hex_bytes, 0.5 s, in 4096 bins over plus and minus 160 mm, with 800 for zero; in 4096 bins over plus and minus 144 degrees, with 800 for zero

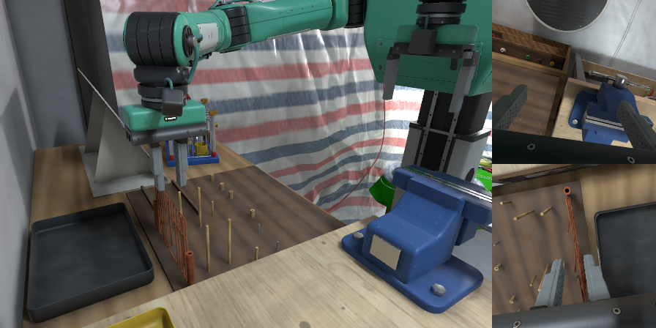R -117 222 457, 0 100 0, -86 0 -51, 24. L 314 104 567, 0 100 0, 59 0 -81, 110. Base. Camera 387, 1 39 92, 100 -2 0

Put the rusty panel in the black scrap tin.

7FD831A4B7FE805800C71800800800800800800000800800800
